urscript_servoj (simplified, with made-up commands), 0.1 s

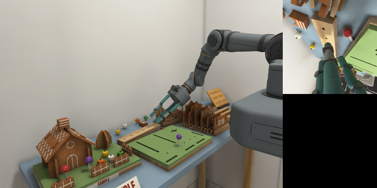R joints 72 -51 72 75 53 65 -54, 618 -100 73, 34 70 -62, -49 -43 -76, 40. Torso joints 854. Base. Camera -9 572 381, 72 -66 -19, -68 -73 -4
servoj([1.2546, -0.8835, 1.2637, 1.3175, 0.9202, 1.1430, -0.9370])
rq_move(176)
set_torso([0.854])
set_base([0.000, 0.000, 0.0000])

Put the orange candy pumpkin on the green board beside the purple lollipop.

servoj([1.1140, -0.7637, 1.2851, 1.1729, 0.8634, 1.0675, -0.7855])
